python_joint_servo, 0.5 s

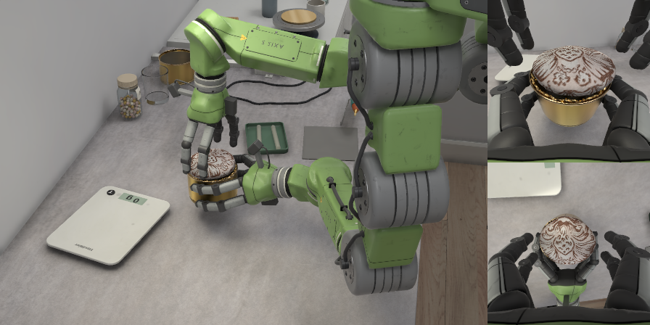R joints -25 12 66 22 138 121 -118, 556 25 911, 4 1 -100, 21 -98 -1, 109, tips 19 -62 147, 18 63 146, -18 63 146, -18 -62 147. L joints -43 -12 17 79 87 65 -21, 550 30 851, 94 20 -26, 21 -98 0, 93, tips 18 57 147, 18 -52 147, -18 -53 147, -18 56 147. Torso joints 725. Camera -293 977 1711, 53 -65 -54, -79 -62 -2
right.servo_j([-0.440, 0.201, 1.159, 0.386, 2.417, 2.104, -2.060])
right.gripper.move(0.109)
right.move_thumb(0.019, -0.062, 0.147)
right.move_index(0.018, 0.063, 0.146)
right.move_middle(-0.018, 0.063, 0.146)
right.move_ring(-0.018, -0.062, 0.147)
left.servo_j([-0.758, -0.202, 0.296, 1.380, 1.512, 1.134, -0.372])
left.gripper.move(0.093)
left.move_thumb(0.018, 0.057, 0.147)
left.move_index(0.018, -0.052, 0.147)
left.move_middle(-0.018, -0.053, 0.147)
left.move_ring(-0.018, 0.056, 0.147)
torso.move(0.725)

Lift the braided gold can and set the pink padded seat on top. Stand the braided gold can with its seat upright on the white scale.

right.servo_j([-0.305, 0.165, 1.335, 0.333, 2.338, 2.245, -2.280])
right.gripper.move(0.110)
right.move_index(0.018, 0.063, 0.147)
left.servo_j([-0.749, -0.199, 0.297, 1.377, 1.514, 1.133, -0.373])
left.gripper.move(0.077)
left.move_thumb(0.018, 0.047, 0.148)
left.move_index(0.018, -0.034, 0.147)
left.move_middle(-0.018, -0.035, 0.147)
left.move_ring(-0.018, 0.033, 0.147)
